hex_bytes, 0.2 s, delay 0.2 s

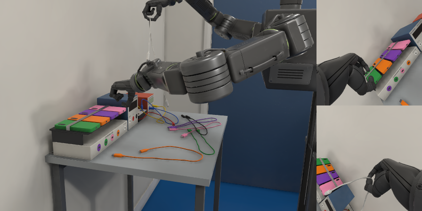R -42 -39 1340, -34 94 -3, -94 -34 -9, 0, tips 14 35 91, 16 42 92, 6 37 54, -8 36 48, -18 35 44. L -130 242 1002, -35 91 24, 75 42 -51, 6, tips 14 -26 90, 15 -52 91, 5 -36 62, -8 -34 56, -18 -33 50. Base. Camera 1255, 0 24 97, 100 -1 0

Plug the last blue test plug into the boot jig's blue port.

89A7C58F68188067E1FF38008008008008008008008008008008008008008008007FB800802800800800EBC800800800800800800800800800800800800800800800800800800
